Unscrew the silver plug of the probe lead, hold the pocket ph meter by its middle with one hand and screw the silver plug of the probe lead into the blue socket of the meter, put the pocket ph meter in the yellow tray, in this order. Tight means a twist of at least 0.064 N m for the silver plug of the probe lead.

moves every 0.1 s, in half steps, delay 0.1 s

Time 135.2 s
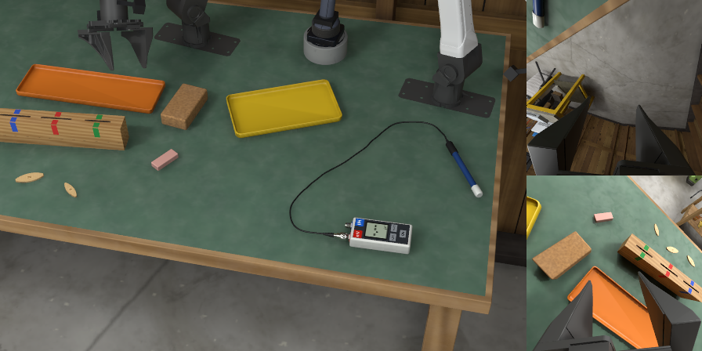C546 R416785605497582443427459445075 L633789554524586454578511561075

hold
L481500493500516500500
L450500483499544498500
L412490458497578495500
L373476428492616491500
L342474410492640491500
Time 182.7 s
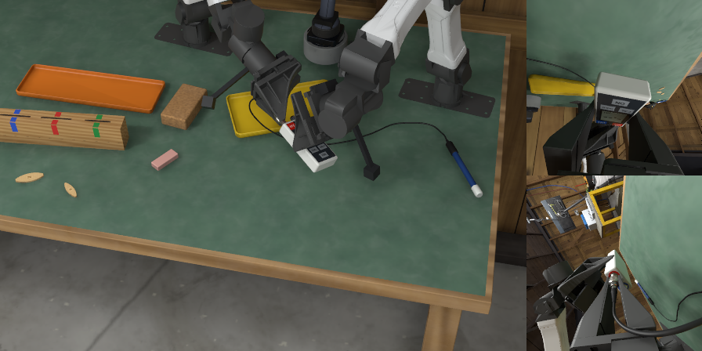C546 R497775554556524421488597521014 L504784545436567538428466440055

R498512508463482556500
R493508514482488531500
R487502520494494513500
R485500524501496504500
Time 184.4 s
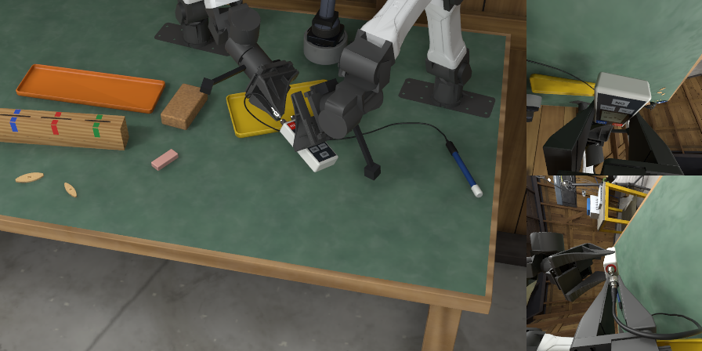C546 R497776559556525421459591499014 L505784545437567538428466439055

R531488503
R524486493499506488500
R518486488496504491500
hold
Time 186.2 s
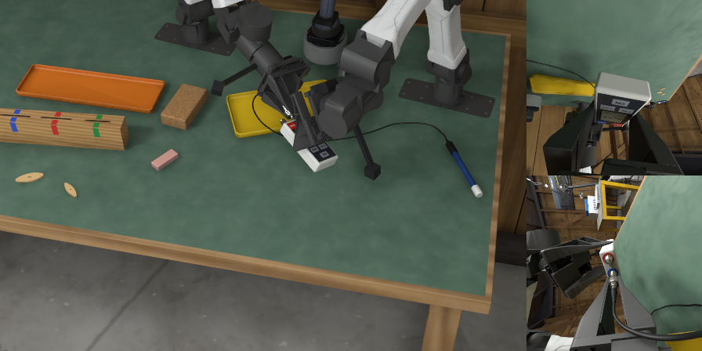C546 R502777561556524421466594505014 L505784546437567538428466440055

L480478520
R514484493 L482478519
hold
L486478512496504508500
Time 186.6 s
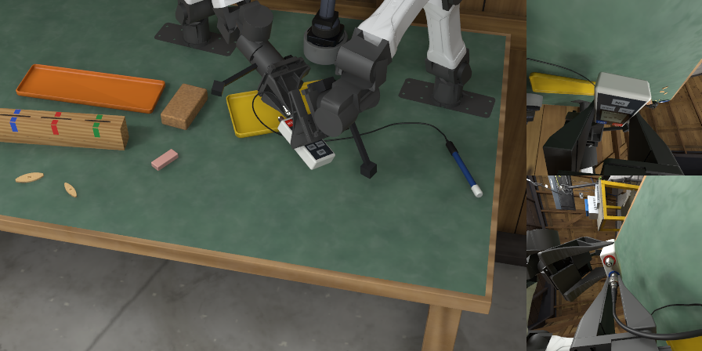C546 R502777560557524421467594505014 L503784547437567539427467441055

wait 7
R511492495522508464500
R508498494547520433500
R511502498576530397500
R514504503597536371500
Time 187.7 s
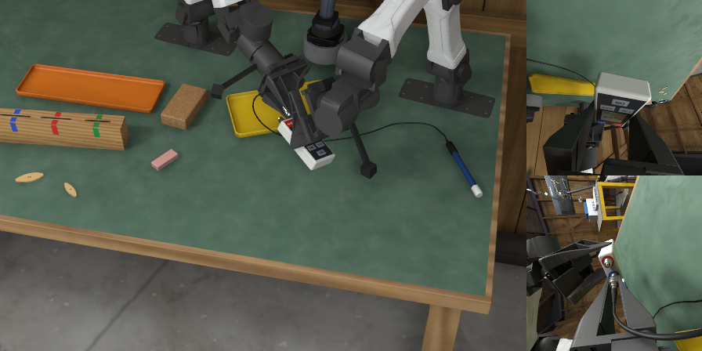C546 R502777560556523421478597513014 L503784547437568539427466441055

R520500508609538353500
R524496511617540343500
R528490513618538338500
R533486514617536336500
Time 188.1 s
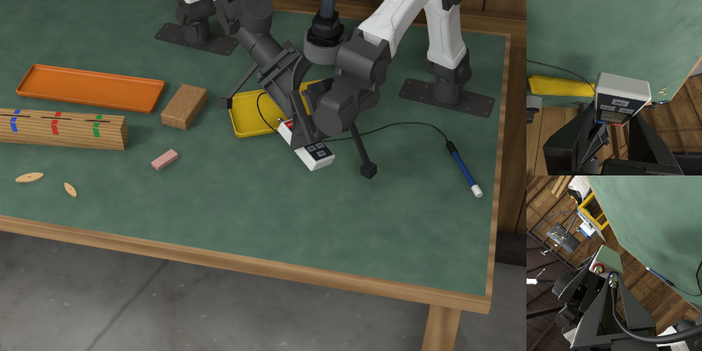C546 R502777559555524420538578549014 L503784547437568538427466441055

R538490513618536338500 L488476518
R538494511618536341500
R538484506612534339500
R536474500608534340500
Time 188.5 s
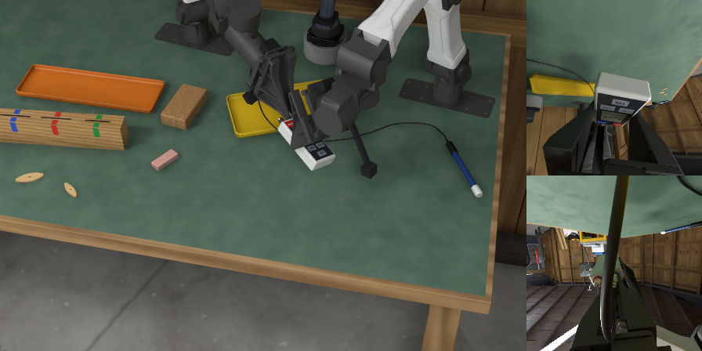C546 R502778559556524421580509559014 L503784547438568539427466441055

R532480501609534339500
R528486503609536339500
R523484502608538340500
R519478500606540338500
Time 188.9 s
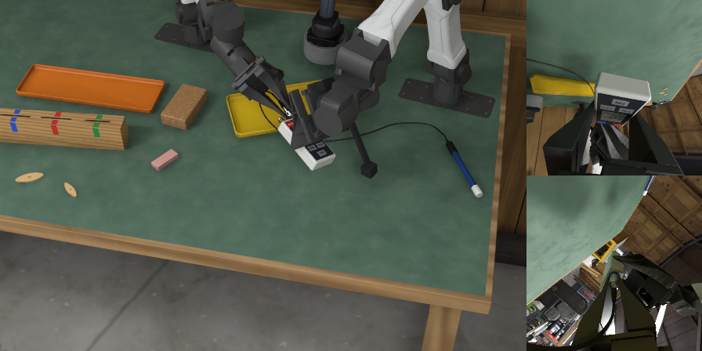C546 R502778559556525421570435529014 L504784547438568539427467441055

R512476497603540341500
R508476494601542344500
R507482493591540358500 L488474511
R508486494578538379500 L490474507499502510500
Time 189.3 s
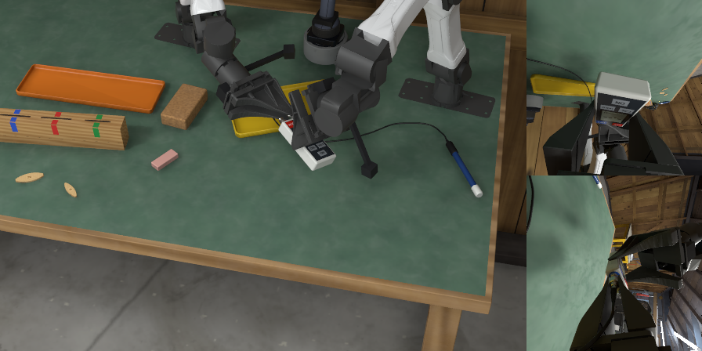C546 R503779559557525422517403481014 L504784547438568539427467441055

R507484500556528408500 L491474504
R504480507
R502484513518510466500
R497490517507502486500
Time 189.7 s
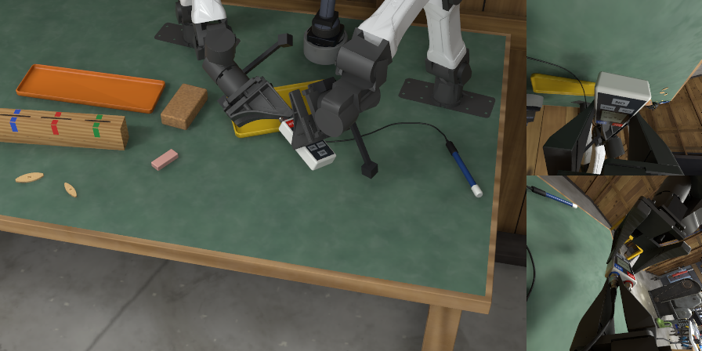C546 R503778560557525422476414455014 L504784547438568539427467441055

R496492515501498497500
hold
R497494514
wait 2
R500494514498498501512
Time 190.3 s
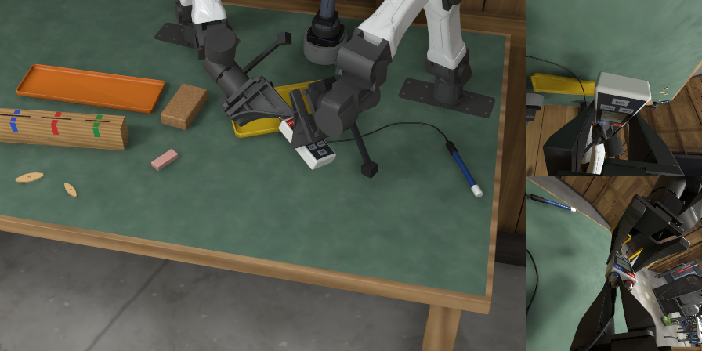C546 R502778560557524422473415454014 L504784547438567540427467441055

hold
hold
hold
R501494509487492516500
R503492505463482546500
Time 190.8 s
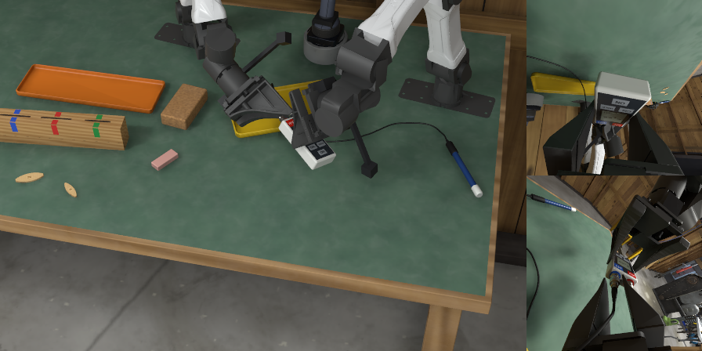C546 R502778560557525422473415454026 L504784547438568540427467441055

R502494503439472581508
R496494505418462615500
R488486501400456636500
R481482500394454647500
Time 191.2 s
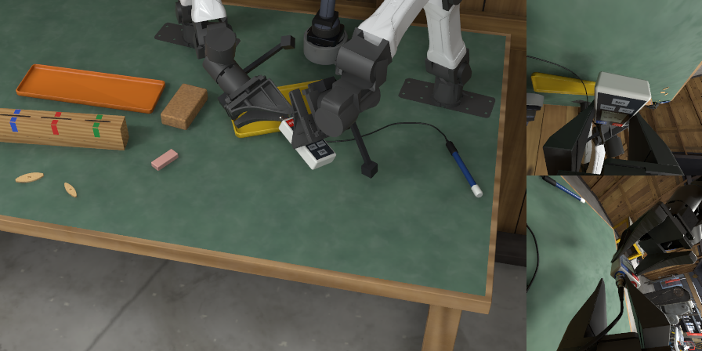C546 R503780561557525422496406466034 L504784547438568540427467441055

R476484499391456651500
R474486498394458652500
R477486494394460652500
R480482492396462651500
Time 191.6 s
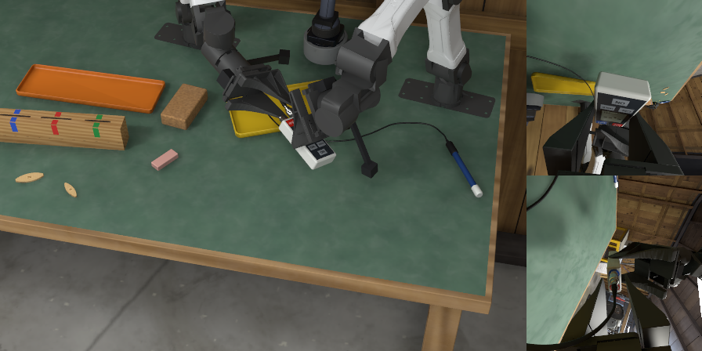C546 R501777561557523421554417514034 L504784547438568540427467441055

R481484493398460649500
R479492497400460650500
R479488497398462649500
R482474495394464647500
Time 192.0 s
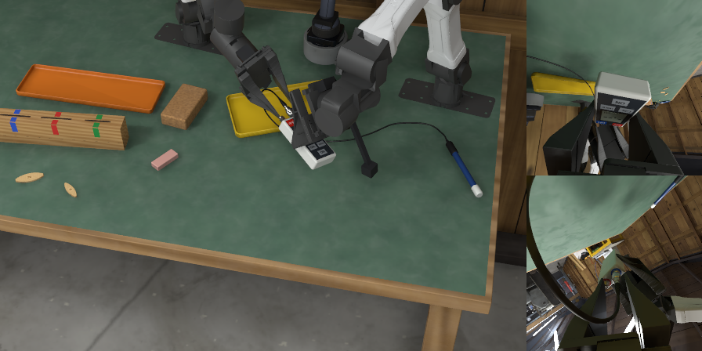C546 R500777561557524421582476552034 L504784547438568540427467441055

R488476493392464648500
R493488493395462649500
R498492489395462649500
R502486489394462647500
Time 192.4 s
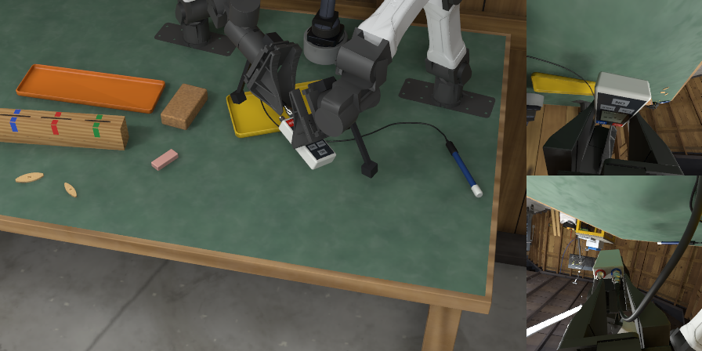C546 R500776562557524421563549560034 L504784547438568540427467441055

R508488490393460646500
R510494493394462644500
R511498498400462636500
R512502499412464621500
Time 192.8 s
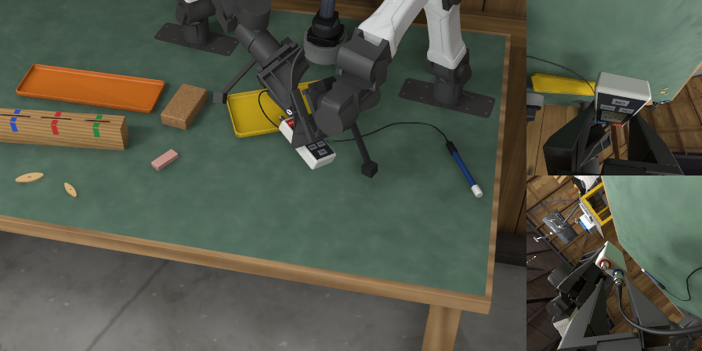C546 R501775561557523421509594534034 L504784547438568540427467441055

R510506501431468596492
R504512502455478563500
R501516502475486538490
R501514504488492518490 L488476501
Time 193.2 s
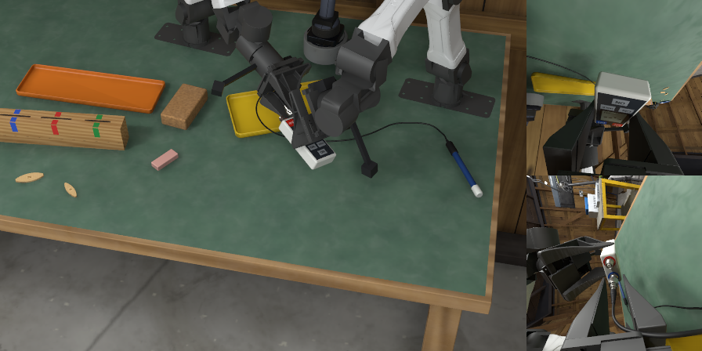C546 R502777560557525421462592501028 L504784547438568540427467441055

R499512503494496509490
R498510501496496505490
R497514502501498504493
R497514502501498504493
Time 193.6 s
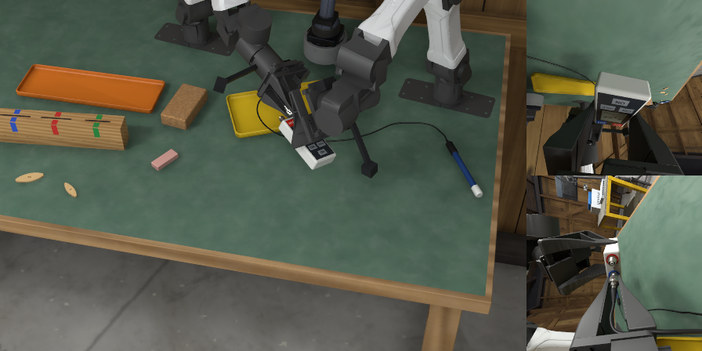C546 R502777561557524422456590495014 L504784547438568540427467441055

R497514502499498503493
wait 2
R497504499521510470500
R498494497543520435500
R502494499569532397500
R504496502590538368500
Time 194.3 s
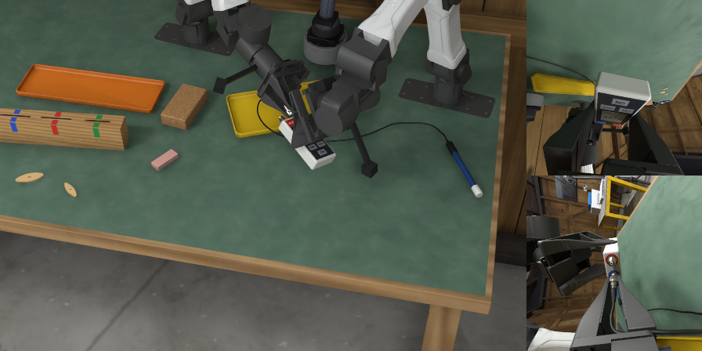C546 R502777561558523422460592498014 L504784547438568539427467441055

R506496506604540352500
R510494508608540344500
R513490508608538344500
R518486509606536346500
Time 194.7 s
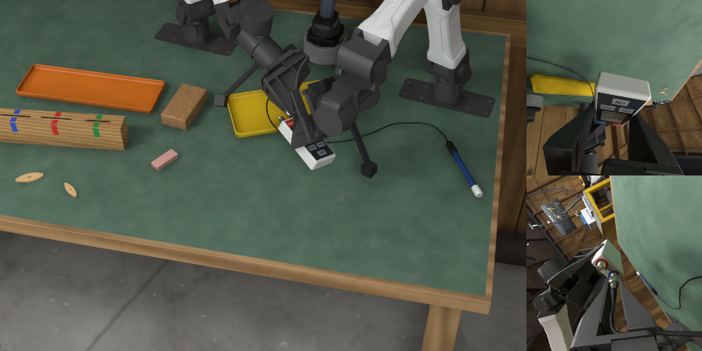C546 R502777560558521421515592536014 L504784547438568539427467441055

R520480508604534345500
R522478507602532346500
R523484506603532348500
R526490502603532348500
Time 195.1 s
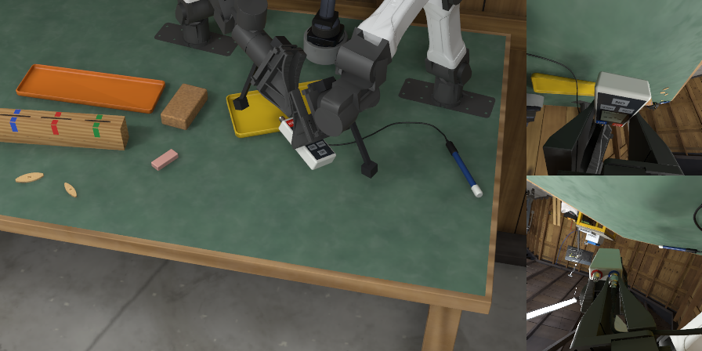C546 R502777560556519419569543558014 L504784547438568539426467441055

R525482498600530347500
R526474495596530345500
R522480497596532345500
R517490501598534347500
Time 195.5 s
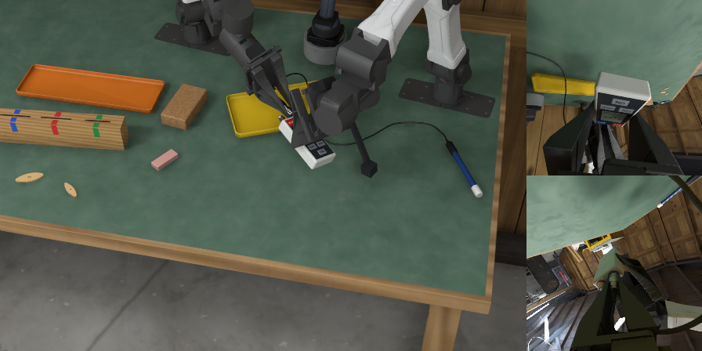C546 R502777559554520418583469547014 L504784548438568540426467441055

R513490501596534348500
R510488501595536346500
R506486501593536347500
R502488499591536351500
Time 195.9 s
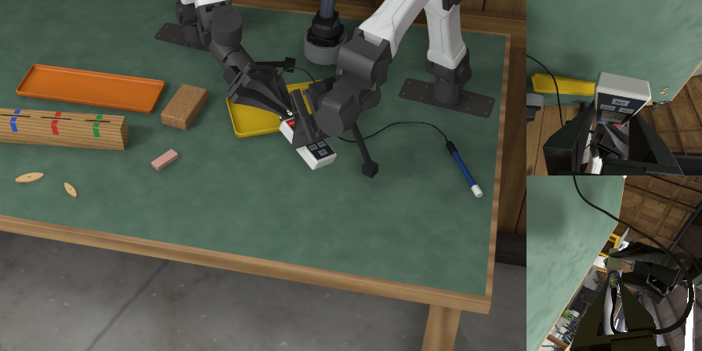C546 R502778559552522417550414508014 L504784547438568539427467440055

R503492501581534365500
R504500502570532384500
R505506504550522416500
R505512504531514449512
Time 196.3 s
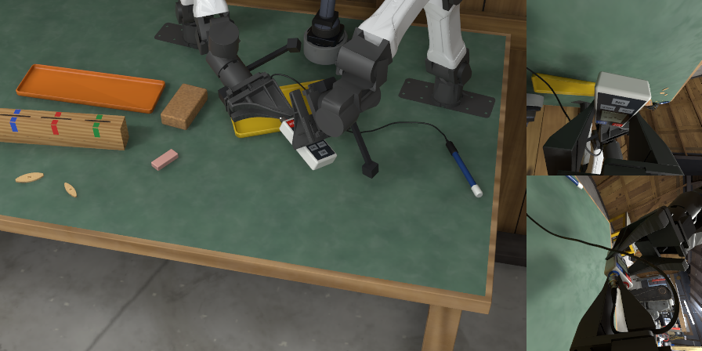C546 R502778559551525418494406468014 L504784547438568539427467441055

R503514505517508472500
hold
hold
R505510504499500503500
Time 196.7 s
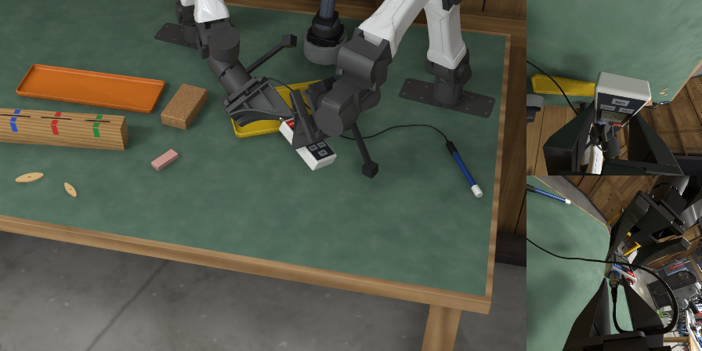C546 R503778559552524418473414457025 L504784547438568539427467441055

R503502505479490530500
R502492506455478563509
R497492507430466601500
R490490507413458630500
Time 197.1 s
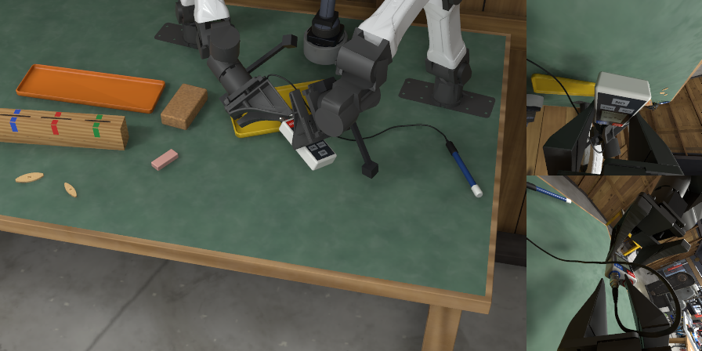C546 R503779560552524418479411460034 L504784547438568539427467441055

R490478507400454646500
R488478508397454652500
R483482504396456655500
R482484498399460656500
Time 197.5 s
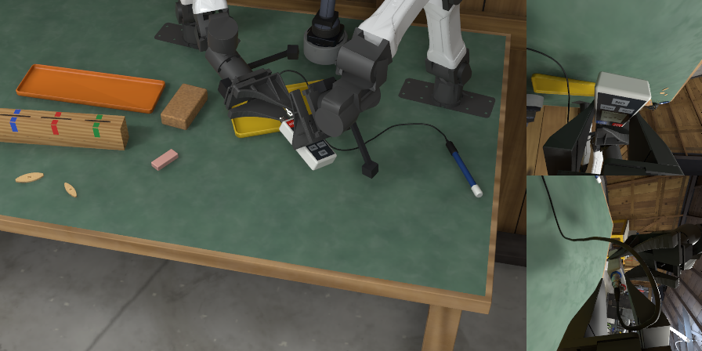C546 R502778561553522418533406497034 L504784547438568539427467441055

R480482492401464654500
R483478489401464654500
R482476491401466654500
R483474492400466653500
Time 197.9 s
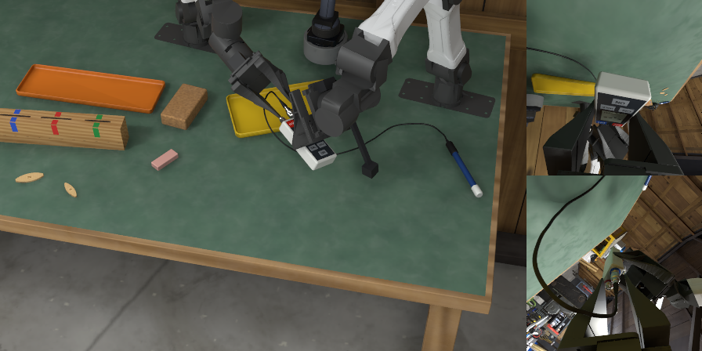C546 R501777561554520418578451539034 L504784547438568539427467441055

R482472495400466653500
R482474495399466651500
R488486496401466652500
R492502496404466652500
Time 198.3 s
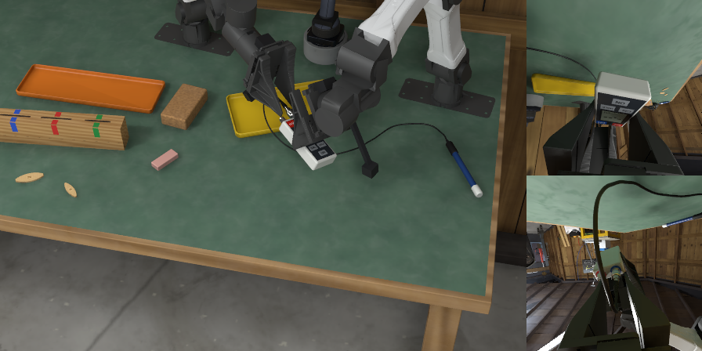C546 R501775561555519419577525558034 L504784547438568539427467441055

R499504496402466653500
R507496493400466650500
R511494491399466648500
R511496495401466644500
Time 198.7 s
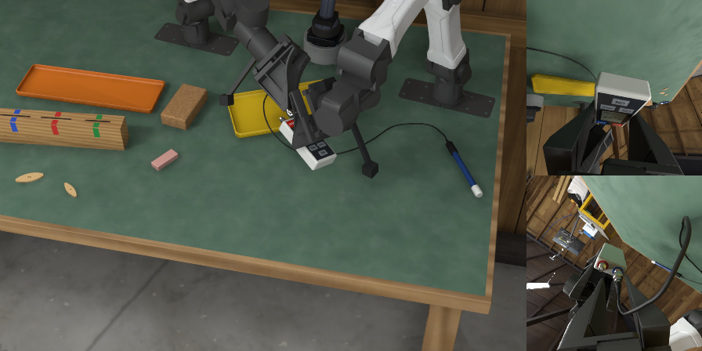C546 R501775561555521419533583544034 L504784547438568539427467441055

R507498496410468632500
R503500498422472614492
R501508502446478581500
R501514504468486550468
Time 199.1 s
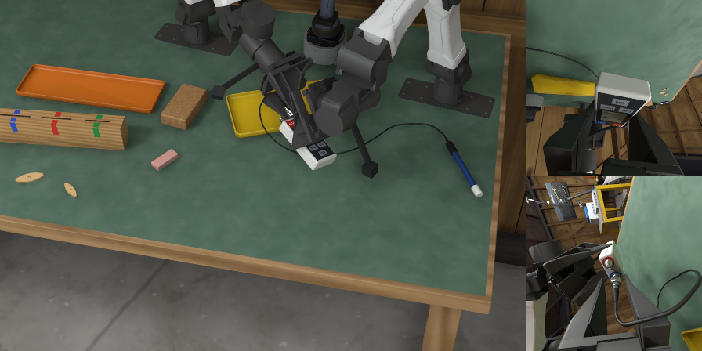C546 R502777560555523420474596510032 L504784547438568539427467441055

R501512504
hold
R498512504496496508500
hold
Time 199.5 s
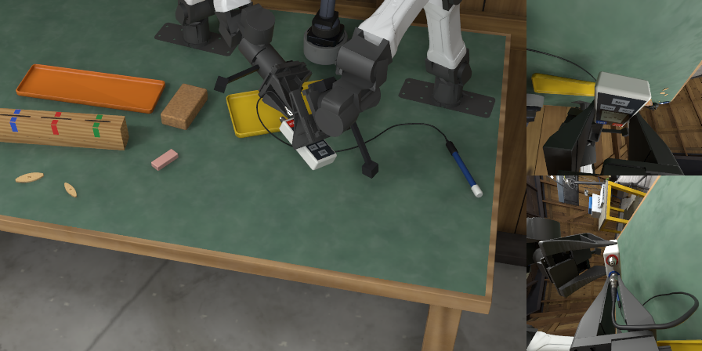C546 R502777560555523420456590496014 L504784547438568539426467441055

hold
R499512503499498503500
R499510503503500498500
R500502500521508470500
R503496501543518435500
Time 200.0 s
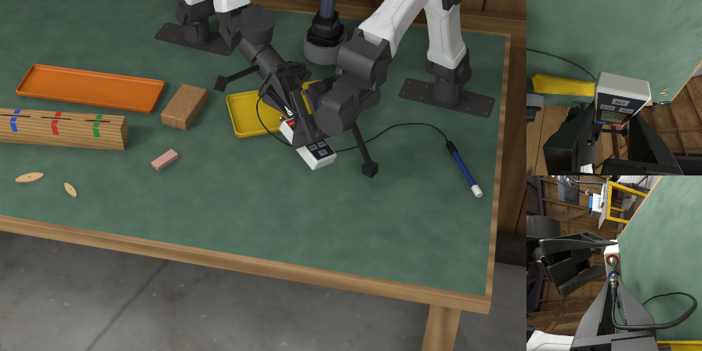C546 R502777560555523420455589495014 L504784547438568539426467441055

R508498504571528398500
R512502507593534369500
R514500510605536354500
R514498510608538347500
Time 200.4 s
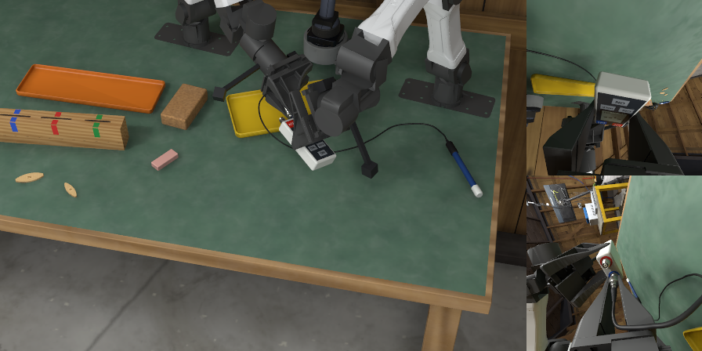C546 R503777560555522420491597521014 L504784547438568539427467441055

R516494509608536347500
R521490510606532346500 L488474503498502511500
R524484511605530347500
R527480511602530346500
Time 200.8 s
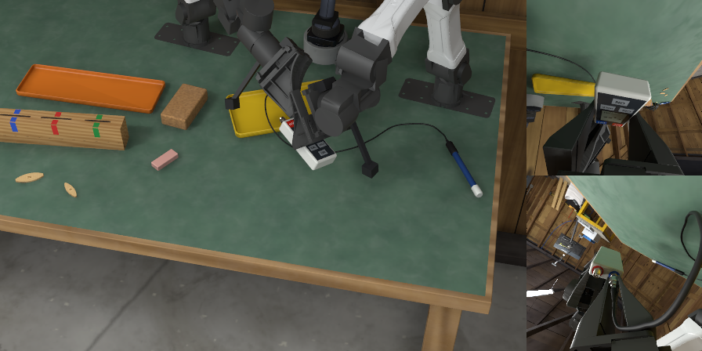C546 R502777560555522420552566554014 L504784547438568539426467441055

R527484508603530348500
R529490507604530349500
R528490506603530348500
R527488504600528347500
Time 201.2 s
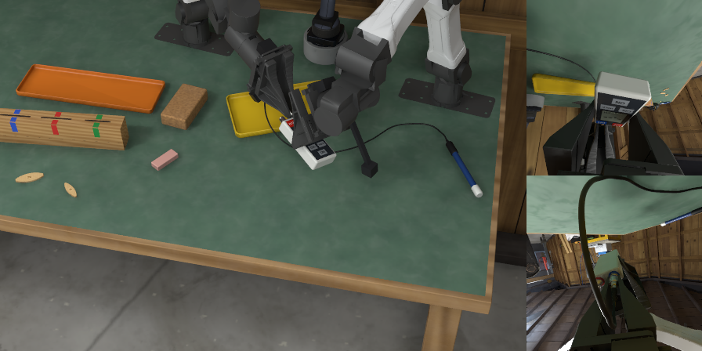C546 R502777559555522419583497556014 L504784547438568539426467441055

R524488503599528346500
R519486504598530347500
R517484503596530345500
R512480504595532346500
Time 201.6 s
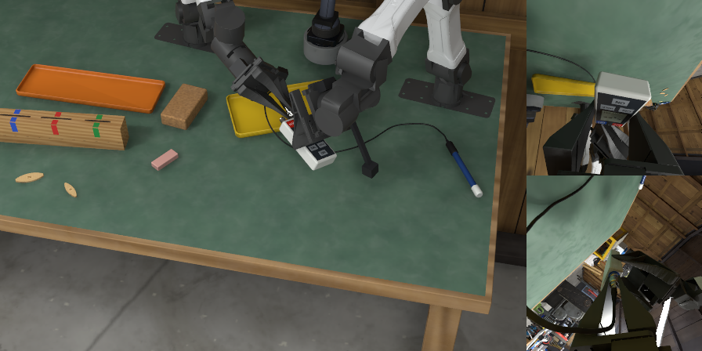C546 R502778559555522419567430526014 L504784547438568539426467441055

R507480503593532347500
R503480501588532350500
R503484501580532363500
R504492502569528383500
